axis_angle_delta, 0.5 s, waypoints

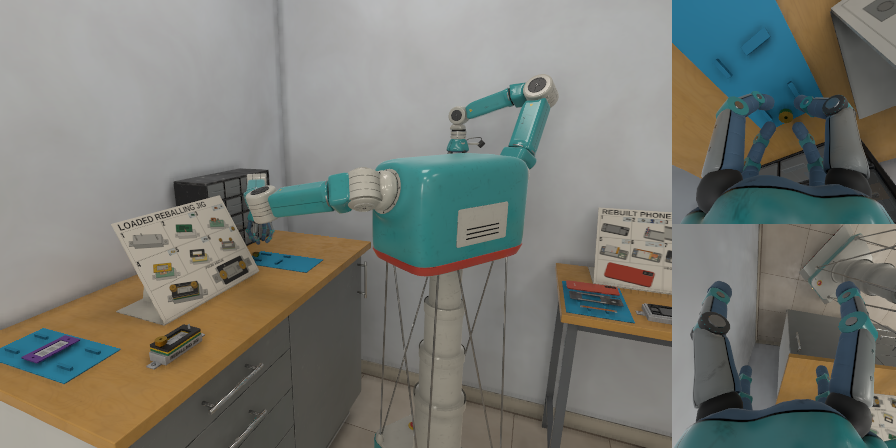R 318 -344 307, 0 0 -100, 0 100 0, 126, tips 0 -73 123, 72 0 123, 0 72 123, -72 0 123. L 558 399 84, -1 1 -100, -75 66 1, 34, tips 0 24 123, 23 0 123, 0 -23 123, -24 0 123. Base. Camera -872 877 536, 84 -47 -26, -49 -87 -2

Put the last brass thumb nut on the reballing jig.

right position: 0.0 0.0 0.0; rotation: 0.07 1.00 0.06 0.1; index: 0.0 0.0 0.0
left position: 4.4 0.3 -3.0; rotation: -0.04 -0.10 0.99 3.1; gripper: 3.4; thumb: 0.0 0.0 0.0; index: 0.0 0.0 0.0; middle: 0.0 0.0 0.0; ring: 0.0 0.0 0.0
